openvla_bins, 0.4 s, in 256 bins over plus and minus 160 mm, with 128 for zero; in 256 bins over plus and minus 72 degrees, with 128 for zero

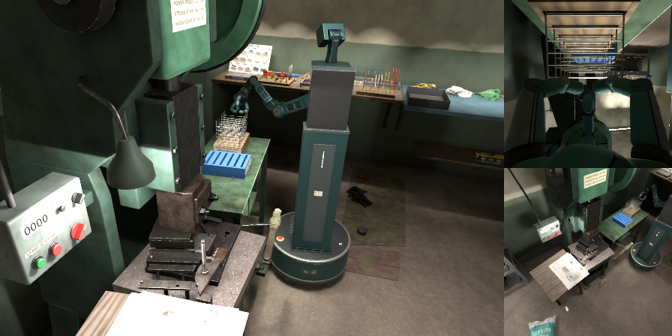R -89 -350 2251, -18 84 -52, 81 -17 -56, 16, tips 0 -16 137, 14 8 137, -14 8 136. Base. Camera 1754, 3 -88 -47

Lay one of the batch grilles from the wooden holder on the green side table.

121 150 119 128 128 128 28 128 128 128 128 128 128 128 128 128 128 128 128
